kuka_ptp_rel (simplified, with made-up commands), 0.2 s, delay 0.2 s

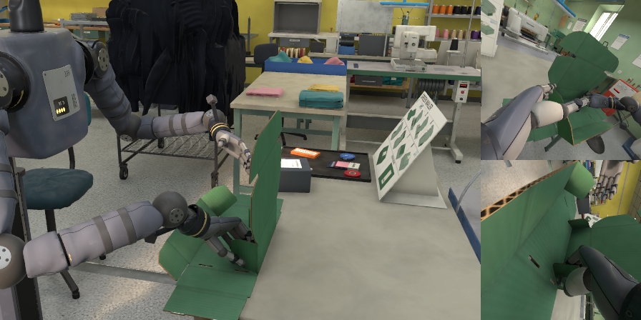R joints 22 31 -39 102 37 -46 -52, 568 -110 18, 63 -11 -77, 19 98 2, 0, tips 11 45 121, 16 57 126, 4 55 125, -12 53 121, -28 52 109. L joints 1 40 0 106 99 -58 14, 467 194 138, -15 -90 -40, -99 17 -1, 73, tips 75 -44 110, 25 -131 110, 4 -131 119, -14 -121 117, -31 -109 99. Torso joints 700. Base. Camera 712 -1015 591, -15 93 -34, 99 17 2

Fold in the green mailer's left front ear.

L: GRIP(29.0)
L: SET_thumb({thumb_x -2.6, thumb_y -1.5, thumb_z -0.1})
L: SET_index({index_x -0.2, index_y 1.2, index_z 1.0})
L: SET_middle({middle_x -0.2, middle_y -3.4, middle_z -3.3})
L: SET_ring({ring_x -1.1, ring_y -4.5, ring_z -4.4})
